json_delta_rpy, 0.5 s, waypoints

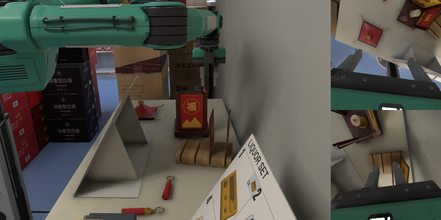R 671 -70 249, 1 0 -100, 93 -37 1, 32. L 508 215 398, 0 0 -100, 0 -100 0, 110. Base. Camera 321 -1038 528, 18 92 -35, 98 -20 -4

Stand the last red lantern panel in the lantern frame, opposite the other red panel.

{"right": {"position": {"x": -21.0, "y": -96.1, "z": -46.3}, "rotation": {"roll": 0.0, "pitch": 0.3, "yaw": -4.8}}, "left": {"position": {"x": -0.2, "y": -0.4, "z": 0.1}, "rotation": {"roll": 0.1, "pitch": -0.1, "yaw": 0.0}}, "base": {"forward": 0.0, "left": 0.4, "turn_left": 0.0}}
